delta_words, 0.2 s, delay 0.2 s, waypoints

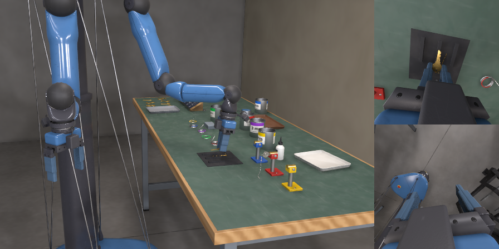R -348 445 1072, 0 100 0, -50 0 -87, 94. L 150 528 1541, -15 99 -4, -24 0 97, 22. Base. Camera 1427, 0 27 96, 100 -1 0

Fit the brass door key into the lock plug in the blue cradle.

R right 0 L left 1 up 18 tipaway 0 close 22 B500500500
